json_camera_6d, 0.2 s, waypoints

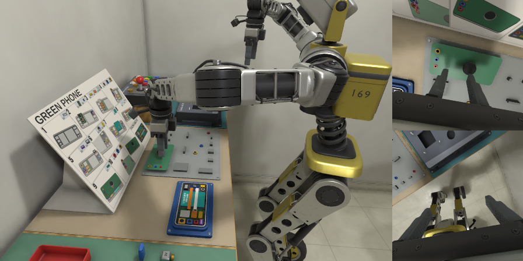R 223 -294 1034, -2 88 47, 37 -43 82, 110. L -109 61 833, -2 88 47, 8 -46 88, 39. Base. Camera 496, 2 -88 -47
{"right": {"position": [0.223, -0.294, 1.034], "rotation": [-0.928, -0.190, 0.321, 0.373, -0.432, 0.822], "gripper": 0.110}, "left": {"position": [-0.109, 0.061, 0.833], "rotation": [-0.997, -0.051, 0.061, 0.078, -0.465, 0.882], "gripper": 0.039}, "base": [0.000, 0.000, 0.000]}

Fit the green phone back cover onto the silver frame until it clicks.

{"right": {"position": [0.223, -0.294, 1.035], "rotation": [-0.928, -0.190, 0.321, 0.373, -0.431, 0.822], "gripper": 0.110}, "left": {"position": [-0.120, 0.052, 0.852], "rotation": [-0.997, -0.055, 0.060, 0.079, -0.467, 0.881], "gripper": 0.039}, "base": [0.000, 0.000, 0.000]}
